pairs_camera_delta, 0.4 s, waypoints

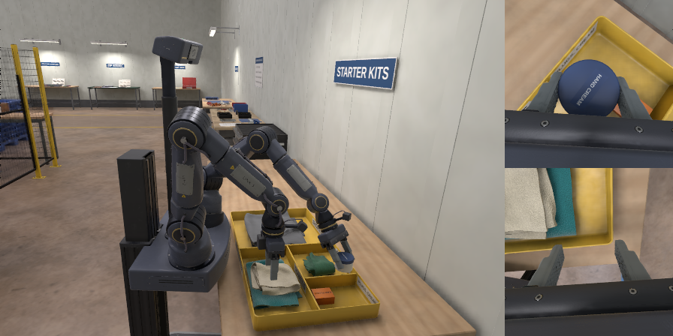R 58 308 962, -3 95 30, 15 30 -94, 63. L 329 330 1108, 40 90 -18, -72 19 -66, 64. Base. Camera 1594, 2 -95 -30

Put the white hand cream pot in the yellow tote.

R: position x=+0 y=+0 z=+0 | L: position x=+11 y=+31 z=-40 rotation rx=-0.1 ry=+0.0 rz=-0.1 grip=-10 | base forward=+0 left=+0 turn_left=+0.0
